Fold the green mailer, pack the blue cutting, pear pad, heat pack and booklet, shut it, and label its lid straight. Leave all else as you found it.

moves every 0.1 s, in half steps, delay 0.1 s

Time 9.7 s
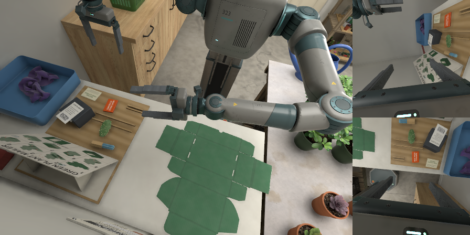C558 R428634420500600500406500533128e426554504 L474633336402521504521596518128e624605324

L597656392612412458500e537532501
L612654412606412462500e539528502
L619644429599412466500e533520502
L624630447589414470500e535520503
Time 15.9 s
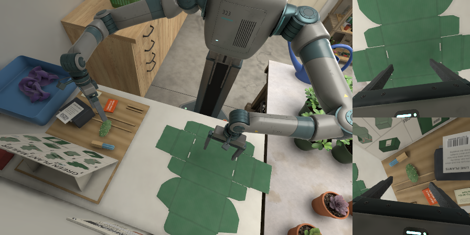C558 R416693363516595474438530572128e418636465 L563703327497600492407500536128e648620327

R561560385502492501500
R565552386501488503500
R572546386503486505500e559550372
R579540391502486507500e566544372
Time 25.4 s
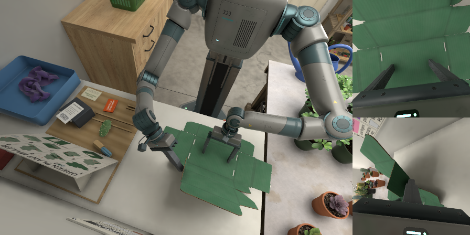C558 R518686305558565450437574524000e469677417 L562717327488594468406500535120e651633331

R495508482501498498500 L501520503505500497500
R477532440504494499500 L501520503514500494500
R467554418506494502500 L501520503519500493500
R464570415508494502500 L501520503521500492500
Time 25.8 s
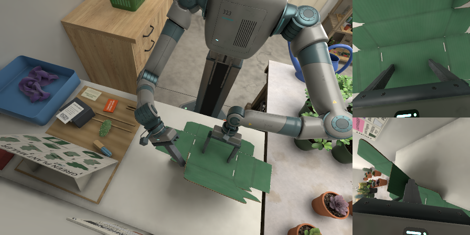C558 R517688302559565451438575523000e470674412 L562717327489595470406500535120e650631330

R468582423508494502500 L501520503519500491500
R471592432507494504500 L501518503519500491500
R476602444507494504500 L501518503519500493500e483492495
R478604457507494504500 L501518503519500493500e482496496
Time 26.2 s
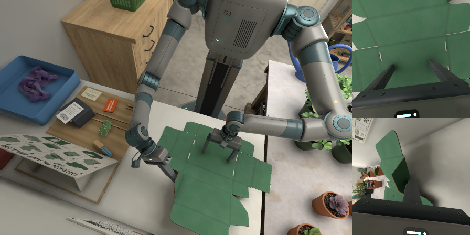C558 R511702289560567457436573524000e475668401 L562717327493598482406500535120e648629329

R487576475505496504500 Le488500498
L501516504
hold
hold
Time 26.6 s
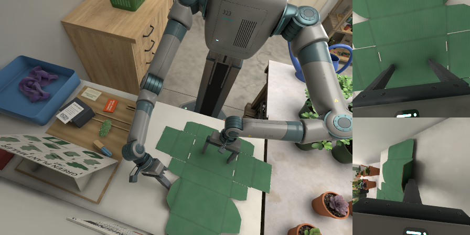C558 R509714285561569460435572524000e478665396 L562718327496599489406500535120e647628329

hold
R507506492500498500500
R512510487502496501500 L501516503500498500500
R514510488
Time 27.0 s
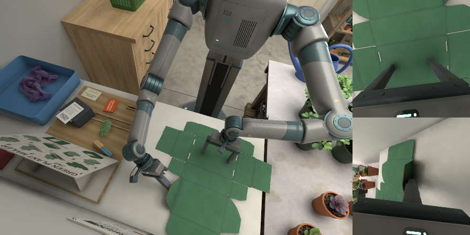C558 R509714284560569461434571524000e479663395 L562718327495599488406500535120e647628329

hold
hold
hold
hold
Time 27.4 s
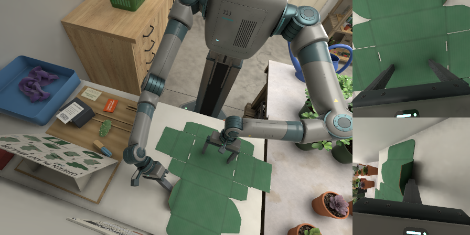C558 R510715283561570462434571524000e480662393 L562718327496599488406500535120e647628329

hold
R509458511496504499500 L501516503495500503500
R514416523492506498500 L501514503491500503500
R522386543490506497500 L501514503484500505500
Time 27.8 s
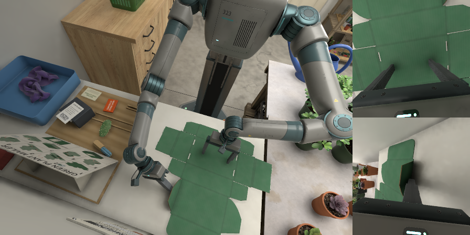C558 R510712283560569460434571524000e478665397 L562718327495599487406500535120e647628329

R529382560491506495500 L501514503479500506500
R537392577493506496500 L501516503477500507500
R541404590494506494500 L501516503479500508500
R545420604494504494500 L501516503479500508500
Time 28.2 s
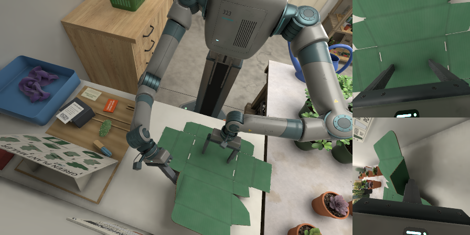C558 R514693293559567454435573523000e472672408 L562717327491596475406500534120e649630330

R543438608494504494500 L501516503479500506500
R534460580 L501518503486500504500
R517482539 L501518503
R494508479501496498500 L501520503505500497500e492498498
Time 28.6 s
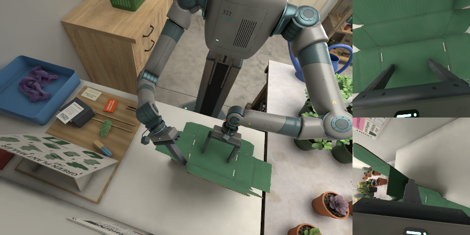C558 R520684309558564450437574523000e469678418 L562717327487593465406500534120e650633331

R477530434504494499500 L501520503514500494500
R466552409506494500500 L501520503521500492500
R462570406508494501500 L501520503521500492500
R466586414508494502500 L501520503521500492500
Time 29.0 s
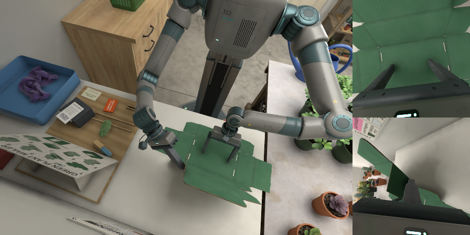C558 R516689299560565453437574522000e471672409 L562717327490595472406500534120e649630330

R469596425507494504500 L501518503521500492500
R473608439507494504500 L501518503521500492500
R477610453507494504500 L501518504519500493500
R486580470507496504500 L501516504512500495500
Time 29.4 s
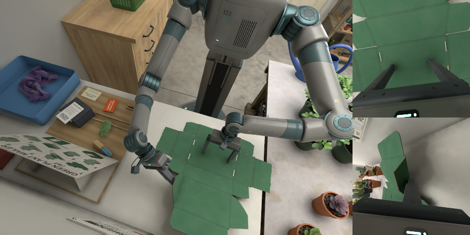C558 R511706286561567459435573523000e477665398 L562718327494599484406500534120e647628329

R494544486 L501516504507500498500
hold
hold
hold
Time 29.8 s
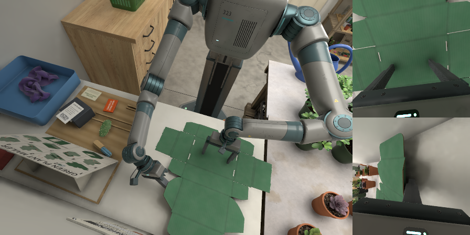C558 R509714283561569461434571524000e479663394 L562718327496599489406500534120e646628329

hold
hold
R525510493498500499500 L501516503500498500500
R550512487499498497500
R559486498502494494500 L499514502496496501500
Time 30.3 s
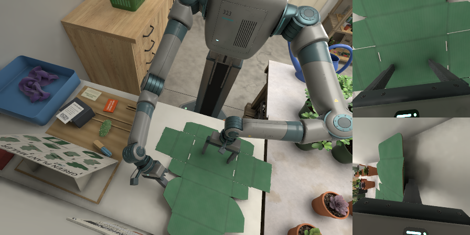C558 R511715283561569461434571524000e481663393 L562718327496599489406500534120e646628329

R550448516504492493500 L501514503491496503500
R536420539504492493500 L501514503486496506500
R528412557504494495500 L501516503481498507500
R530418572505492497500e465522537 L501516503477498507500
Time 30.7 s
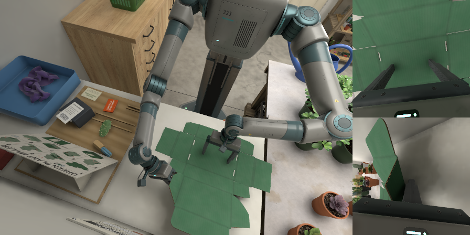C558 R519707285564568464436573522000e480665395 L562717327494598483406500533120e648629329

R531428581507492498500 L501516503474500509500
R535448589509490497500 L501516503472500508500e506524508
R538466592512486495500 L501516503470500509500e503528509
R543486591516482495500 L501518503470500509500
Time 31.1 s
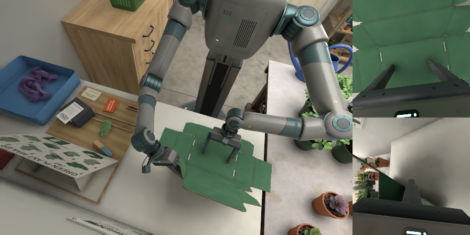C558 R524695299566568469435573522000e475669403 L562717327489594468406500533120e649631330

R544502587520480496500 L501518503467500511500
R542518580513488500500 L501518503470500509500
R536528572501500504500 L500520500470500509500
R530532570490512512500 L500520500467500511500
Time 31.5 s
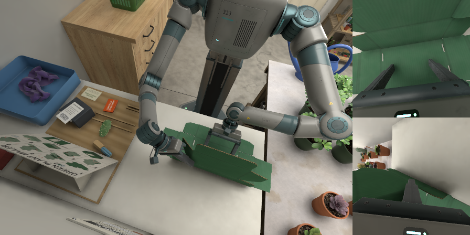C558 R531696312569570480434572523000e474674408 L562716327482585450406500533120e650638333

R524530569482522517500 L500520500465500510500e495552522
R524532564477526520500 L500522500465500512500e493552523
R521534559475528519500 L500522500467500511500e491548522
R516524541481520513500 L501522498477500507500
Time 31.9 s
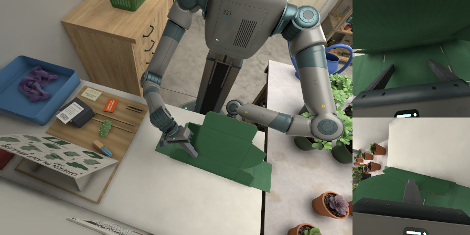C558 R535701323558573465430567524000e474685425 L562716327476569432406500533120e650646336

R509510519491510503500 L502524501494500500500
R496498492504494493500 L506526502517500493500
R482492469515484486500 L506530502536500486500
R470490449521476481500 L506530502547500483500e505450477
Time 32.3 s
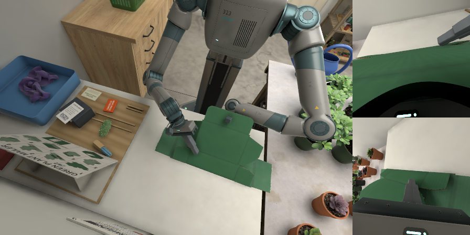C558 R536703326555572458430567524000e474686427 L561716327475565429406500533120e650646336

R459492437522476482500 L506530502552500481500
R449508436520476483500 L508530502554500481500
R441526441517480485500 L509530505554500481500
R431542459510488488500 L509528505552500483500
